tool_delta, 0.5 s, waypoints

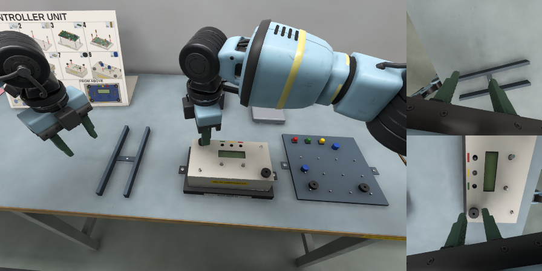R 2 378 320, 0 100 1, 19 1 -98, 29. L -294 374 296, 0 100 -1, 54 1 84, 55. Base. Head 4 50. Camera 1291, 0 77 64, 100 0 0

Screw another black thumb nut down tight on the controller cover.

R614550483500500431500 L500500500500500500500 B500500500
